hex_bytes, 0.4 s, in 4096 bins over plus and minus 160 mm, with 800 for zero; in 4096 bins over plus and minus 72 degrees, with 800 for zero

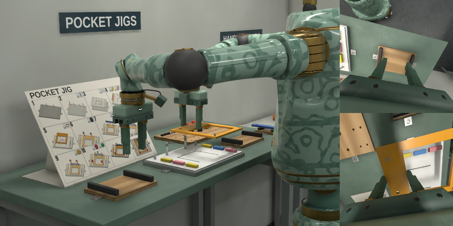R 67 378 1753, 1 100 1, 77 0 -63, 55. L -102 352 1357, 0 100 0, -63 0 -78, 50. Base. Camera 479, 0 19 98, 100 2 0

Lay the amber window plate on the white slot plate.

4F480585A80080080096D8008008008008008008BE800800800
